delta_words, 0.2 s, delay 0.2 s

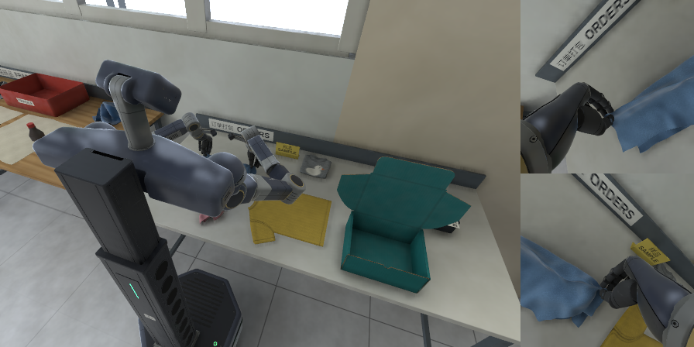R -7 856 1034, -6 98 -18, 32 19 93, 0, tips 15 39 124, 21 53 125, 4 53 125, -12 48 122, -28 50 109. L -252 858 1117, -6 98 -18, -33 -19 -92, 0, tips 15 -41 122, 21 -55 124, 4 -57 124, -13 -53 121, -27 -54 109. Base. Camera 923, 2 66 75, 100 -4 0

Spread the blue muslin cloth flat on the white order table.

R right 10 down 23 away 31 tipnear 4 tipleft 1t501506498i500495498m500499499r500501500l500500500 L right 11 down 22 away 31 tipnear 4 tipleft 1 close 1t500499500i500502499m500499500r500500500l500500500 B500500500
